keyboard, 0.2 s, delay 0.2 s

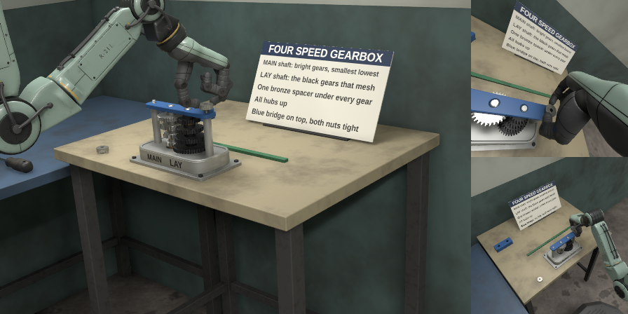R -84 351 1386, 0 100 0, 90 0 43, 12, tips 23 34 130, 23 76 131, 8 55 76, -13 52 68. Base. Camera 494, -2 32 95, 100 6 0

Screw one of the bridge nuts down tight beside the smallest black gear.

> a1 r3 s1 q5 z2 thumb 0 -2 1 index -1 3 1
